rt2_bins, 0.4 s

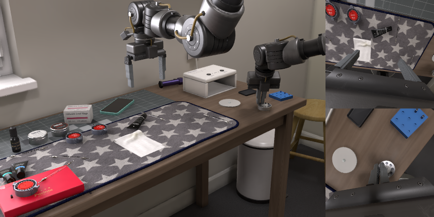R 492 -219 29, 26 -22 -94, -65 -76 0, 5. L 595 218 182, 0 0 -100, 0 -100 0, 110. Camera -391 874 546, 75 -55 -37, -60 -80 -4

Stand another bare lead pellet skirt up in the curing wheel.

0 128 128 128 128 128 128 225 128 128 128 128 128 128 0
